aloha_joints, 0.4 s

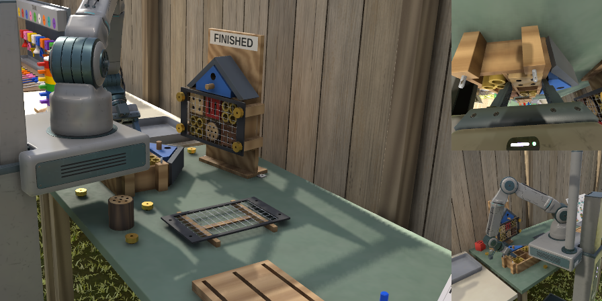R joints -46 55 9 109 -30 62 -2, 320 219 86, -10 -69 -72, 99 -15 0, 63. Torso joints 608. Base. Camera -557 -1234 597, 63 72 -30, 76 -65 3
[-0.795, 0.954, 0.156, 1.903, -0.527, 1.086, -0.043, 0.57, 0.608, 0.000, 0.000, 0.000]

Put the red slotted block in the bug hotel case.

[-0.782, 0.861, 0.172, 1.922, -0.504, 1.153, -0.078, 0.57, 0.608, 0.000, 0.000, 0.000]
